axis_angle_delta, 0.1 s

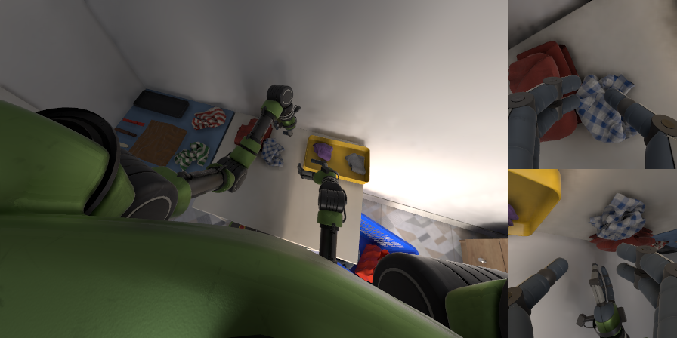R 467 -113 911, 58 58 -58, -71 71 0, 51, tips 0 -35 146, 12 33 146, -12 33 146. L 619 45 912, 29 12 -95, -46 -86 -24, 25, tips 0 21 145, 12 -20 147, -12 -20 146. Base. Camera 88 17 1610, 37 12 -92, 31 -95 0

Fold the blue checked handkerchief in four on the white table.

right position: 0.0 0.0 0.0; gripper: 5.1; thumb: 0.0 0.0 0.0; index: 0.0 0.1 0.0; middle: 0.0 0.0 0.0
left position: -0.9 -1.0 -3.2; rotation: 0.09 0.28 -0.95 10.5; gripper: 2.5; thumb: 0.0 0.0 0.0; index: 0.0 0.0 0.0; middle: 0.0 0.0 0.0
base: 0.0 0.0 0.0
